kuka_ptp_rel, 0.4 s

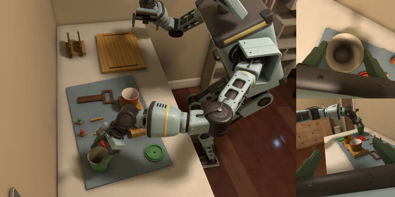R joints 57 30 -3 121 -75 70 -39, 465 -134 269, 16 98 -7, 99 -16 7, 110. L joints 115 55 -88 71 -118 57 46, 711 493 103, 57 22 -79, 36 -93 0, 76. Torso joints 345. Base. Camera 631 1048 1006, -12 -67 -73, -99 12 5

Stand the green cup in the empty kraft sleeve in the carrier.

L: PTP_REL {A1 3.55, A2 4.33, A3 1.53, A4 12.85, A5 -0.61, A6 7.05, A7 3.08}
L: GRIP(75.1)
